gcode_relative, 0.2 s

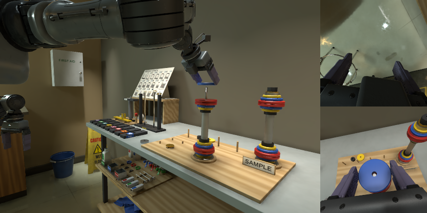R 328 -685 333, 57 -48 -67, -65 -76 0, 70. L 277 160 22, 0 0 -100, 0 -100 0, 94. Base. Camera -391 -611 309, 98 15 -12, 16 -99 1

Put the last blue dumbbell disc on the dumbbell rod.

T1 G91 G1 X1.7 Y0.3 Z-3.8 A0.0 B0.0 C0.0 S60.3
